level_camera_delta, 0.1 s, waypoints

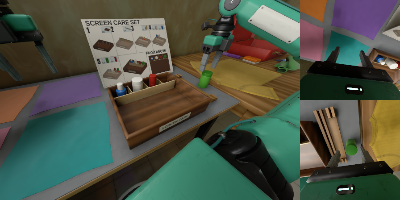R 262 178 441, 0 100 0, 88 0 47, 66. L -317 120 263, 0 100 -1, 79 1 61, 66. Base. Head -36 40. Camera 279, 0 65 76, 100 0 0

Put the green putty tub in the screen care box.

R503502501500500500500 L501500500 B500500500 E502500
